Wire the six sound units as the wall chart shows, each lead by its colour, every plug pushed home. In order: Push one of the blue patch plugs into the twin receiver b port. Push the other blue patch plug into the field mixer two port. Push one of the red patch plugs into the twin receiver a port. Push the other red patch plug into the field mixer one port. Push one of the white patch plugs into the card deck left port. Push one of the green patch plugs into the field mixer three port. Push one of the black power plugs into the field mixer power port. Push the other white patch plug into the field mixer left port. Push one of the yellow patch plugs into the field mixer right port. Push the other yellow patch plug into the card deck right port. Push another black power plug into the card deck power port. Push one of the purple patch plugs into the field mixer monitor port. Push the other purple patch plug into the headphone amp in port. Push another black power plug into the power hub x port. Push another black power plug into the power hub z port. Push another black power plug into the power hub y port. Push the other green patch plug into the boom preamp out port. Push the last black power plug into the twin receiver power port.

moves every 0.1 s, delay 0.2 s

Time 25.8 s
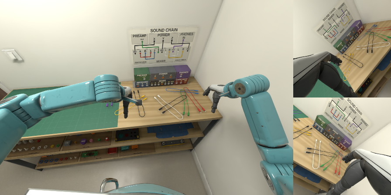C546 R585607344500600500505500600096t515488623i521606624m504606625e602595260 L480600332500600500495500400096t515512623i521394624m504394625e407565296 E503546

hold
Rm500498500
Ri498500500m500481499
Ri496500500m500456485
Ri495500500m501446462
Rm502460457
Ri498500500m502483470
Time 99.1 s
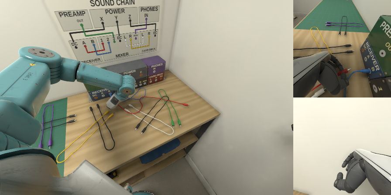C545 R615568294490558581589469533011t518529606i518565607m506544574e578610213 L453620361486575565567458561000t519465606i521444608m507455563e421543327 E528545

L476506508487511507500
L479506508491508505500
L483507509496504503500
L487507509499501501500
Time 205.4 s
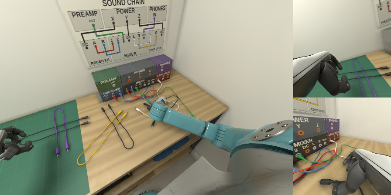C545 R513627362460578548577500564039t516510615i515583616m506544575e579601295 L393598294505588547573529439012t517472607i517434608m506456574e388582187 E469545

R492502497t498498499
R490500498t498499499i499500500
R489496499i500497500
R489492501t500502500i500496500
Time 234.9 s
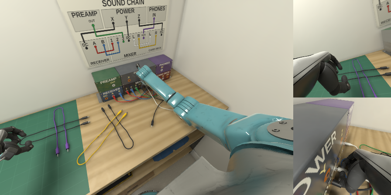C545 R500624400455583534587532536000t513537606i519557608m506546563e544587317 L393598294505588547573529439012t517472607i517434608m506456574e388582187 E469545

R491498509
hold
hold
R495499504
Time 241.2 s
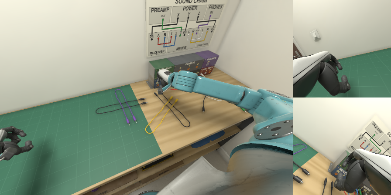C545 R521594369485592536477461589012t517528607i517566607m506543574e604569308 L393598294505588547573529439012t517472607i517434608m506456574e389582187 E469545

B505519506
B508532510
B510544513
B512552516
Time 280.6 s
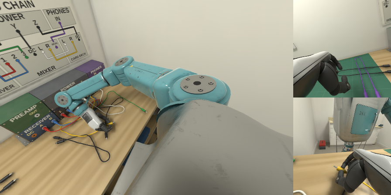C545 R457620321550583524544499410000t518536606i518557608m507544563e483558344 L376598215475588540596529495012t517472607i517434608m506456574e436582127 E432545

E509500
E532500
E564500
E592500
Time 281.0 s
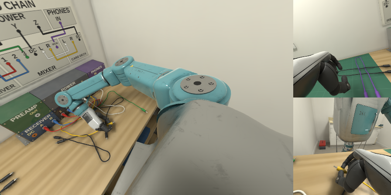C545 R458620321550583524544499410000t518536606i518557608m507544563e484558344 L376598216476588541596529494012t517472607i517434608m506456574e436582128 E432545

E606500
E600500
E575500
hold
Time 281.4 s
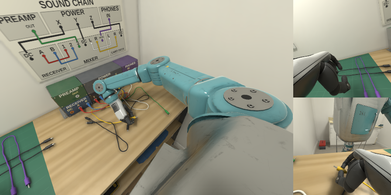C545 R491620331555583506511499401000t518536606i518557608m507544563e523558343 L379598259491588547588529463012t517472607i517434608m506456574e406582156 E452545

hold
hold
hold
hold
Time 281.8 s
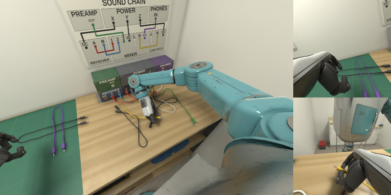C545 R517620330555583492486499401000t518536606i518557608m507544563e551558334 L390598289503588547576529442012t517472607i517434608m506456574e390582182 E467545

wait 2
R501498502501502499500
R502495503503504498500
R502495505506506495500
R502497506509509493500
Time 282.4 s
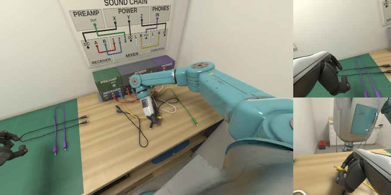C545 R518620330555583491485500401000t518536606i518557608m507544563e552558334 L391598290503588547576529441012t517472607i517434608m506456574e390582183 E467545

R503497508512513491500
R505497510514516490500
R505497511515518490500
R505498511514519490500
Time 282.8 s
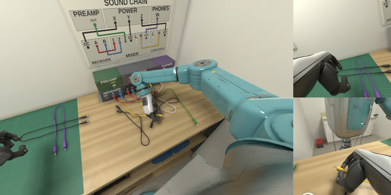C545 R519618333562578493471515405000t518536606i518557608m507544563e554555334 L391598290503588547576529441012t517472607i517434608m506456574e390582183 E467545

R505498512514519490500
R506498513514518491500
R506498513514519491500e507490501
R506498512513520492500e505490502
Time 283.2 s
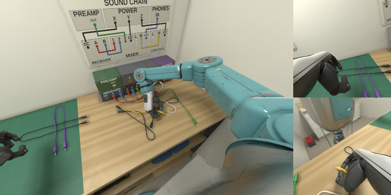C545 R522617338572569490451540422000t518536606i518557608m507544563e557553335 L391598290503588547576529441012t517472607i517434608m506456574e390582183 E467545

R506499513513520492500
R506499513513520492500
R506499513513520493500t501512494i503487491m500501500
R506499514513520494500
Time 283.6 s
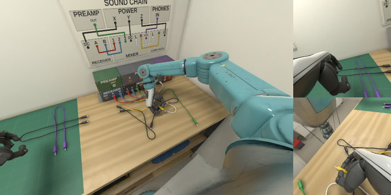C545 R525616343576562482439560449000t518536606i518557608m507544563e560549335 L391598290503588547576529441012t517472607i517434608m506456574e390582183 E467545

R506499514513520494500
R506499514513521494500
R506499513512521495500
R506499513512521496500
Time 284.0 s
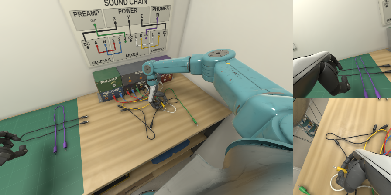C545 R527615348575559470435574481000t518536606i519557608m507545563e564547335 L391598290503588547576529441012t517472607i517434608m506456574e390582183 E467545

R507499514512522496500
R507499514512522496500e509492499
R506500514512522497500
R506500514512522497500
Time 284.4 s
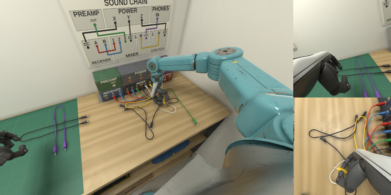C545 R530615354567560457440579516000t517536606i519556608m507545563e568545334 L391598290503588547576529441012t517472607i517434608m506456574e390582183 E467545

R506500513512522498500
R506500513512522498500
R506500514512522499500
R507500514512522499500t502514492i503486492
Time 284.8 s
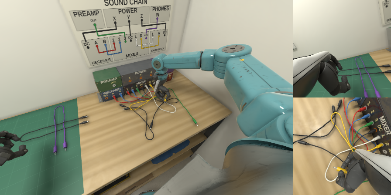C545 R532615359556564448453576544000t517535606i519556608m507545563e572543333 L391598290503588547576529441012t517472607i517434608m506456574e390582183 E467545

R506500514512522500500
R506500514512522501500
R506500514512523501500e510496497
R506500514511523501500e510496496
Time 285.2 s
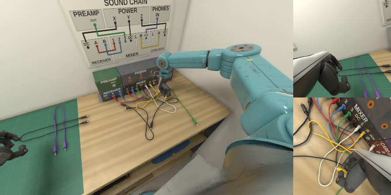C545 R534616365537575445476565572000t517536606i519556608m507545563e577542332 L391598290503588547576529441012t517472607i517434608m506456574e390582183 E467545

R506500514511522502500e510498496
R506501514512522503500e510499496
R506501514512522503500
R505501514512522503500
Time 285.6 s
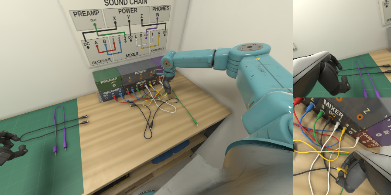C545 R536616371517584449502552586000t517536606i519556608m507545563e582541330 L391598290503588547576529441012t517472607i517434608m506456574e390582183 E467545

R505502514512522504500
R506502515512522505500
R506502515512522505500
R505502515512521505500
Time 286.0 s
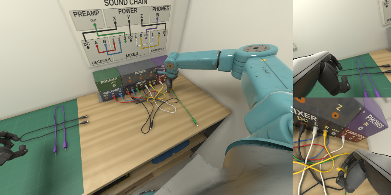C545 R538617378498593463529536588000t517536606i519556608m507545563e585541329 L391598290503588547576529441012t517472607i517434608m506456574e390582183 E467545

R505502515513521506500
R505503515513521507500
R504503516513521507500
R504503516513520507500e500502500
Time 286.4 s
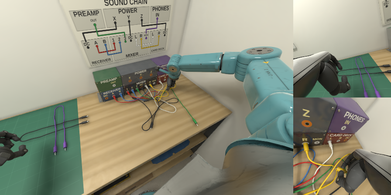C545 R540618386481597483554524580000t517536606i519556608m507545563e588543327 L391598290503588547576529441012t517472607i517434608m506456574e390582183 E467545

R503503517513520508500e498502501
R504504517514520508500e496504502
R504505518514520509500
R503505518513518509500
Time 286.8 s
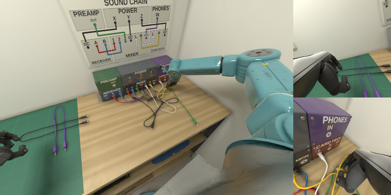C545 R541619392471595506572517567000t517536606i519556608m507545563e588544327 L391598290503588547576529441012t517472607i517434608m506456574e390582183 E467545

R501506518511515508500
R500506516509511506500
R500507515505506503500
R499506514
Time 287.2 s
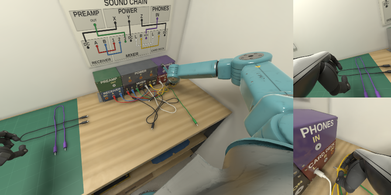C545 R542621402464586536587517546000t517536606i519556608m507545563e586547328 L391598290503588547576529441012t517472607i517434608m506456574e390582183 E467545

R498505510
R498503506
hold
R500501501
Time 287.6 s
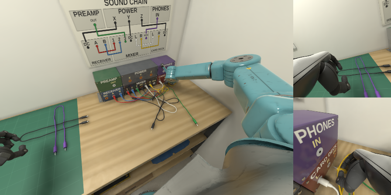C545 R541624408464584541589517542000t517536606i519556608m507545563e581550330 L391598290503588547576529441012t517472607i517434608m506456574e390582183 E467545

hold
hold
hold
R500500503
R500499505
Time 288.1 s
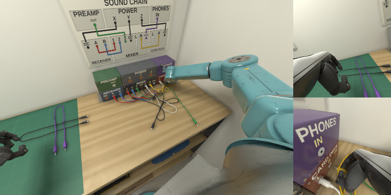C545 R541624409464584541589517542000t517536606i519556608m507545563e581550330 L391598290503588547576529441012t517472607i517434608m506456574e390582183 E467545

R499499505
R498500505
R498500504
R498500503
